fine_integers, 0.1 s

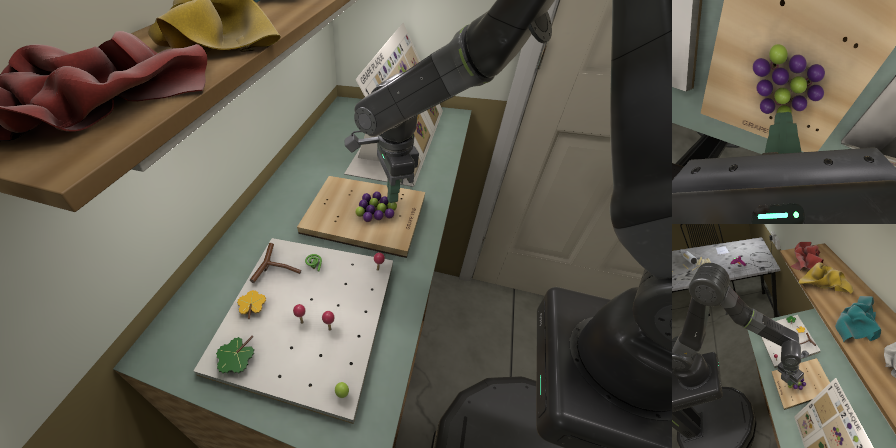R 500 -219 68, 0 0 -100, 52 -86 0, 0. Base. Camera 356 394 583, 31 -66 -69, -93 -37 -6
49955,-21934,6781,-30228,-8443,41,0,0,0,0

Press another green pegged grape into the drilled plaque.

49952,-21949,6735,-30226,-8445,42,47,-12,-6,-1
